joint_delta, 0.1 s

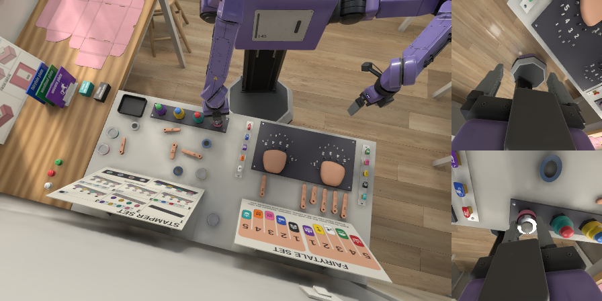R joints 156 -17 -4 125 -160 40 138, 412 -230 56, 0 0 -100, 17 -99 0, 39. L joints 155 72 36 124 74 108 -147, 400 309 165, 0 0 -100, 41 -91 0, 94. Torso joints 650. Base. Camera 826 -157 984, -29 -3 -96, -3 100 -3

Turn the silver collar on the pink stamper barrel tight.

R498484492499525513682462 L501500500500500501500500 B500500500
